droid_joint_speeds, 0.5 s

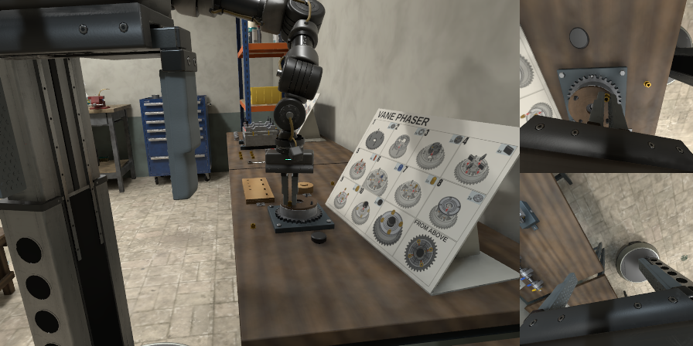R joints 121 73 -133 130 -75 -1 -131, 349 -451 296, 0 0 -100, -100 -9 0, 110. L joints 77 12 -126 98 -53 -17 -94, 415 126 67, 0 0 -100, -100 -3 0, 9. Torso joints 889. Base. Camera 493 -627 352, -19 94 -27, 98 19 -3

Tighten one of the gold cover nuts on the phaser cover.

[0.00, 0.00, 0.00, 0.00, 0.00, 0.00, 0.00, 0.00, 0.09, -0.09, -0.19, 0.01, 0.15, 0.05, -2.11, 1.00, 0.001, 0.000, 0.000, 0.000]
